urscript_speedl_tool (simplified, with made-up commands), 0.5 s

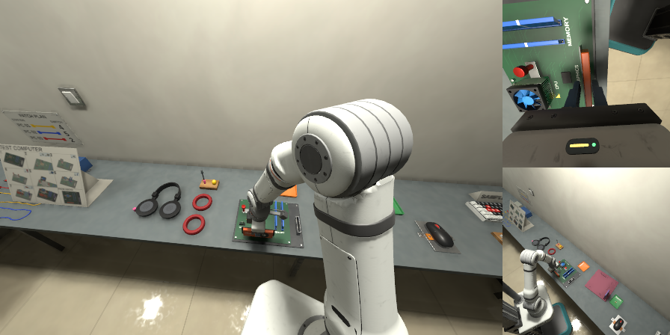R 28 662 331, 0 100 0, -9 0 -100, 22. Head 24 43. Camera 735, 0 68 73, 100 0 0

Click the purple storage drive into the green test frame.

speedl(in_tool([0.100, -0.036, -0.101, 0.00, 0.00, -0.30]), a=5)
rq_move(216)
set_head([0.00, 0.00])
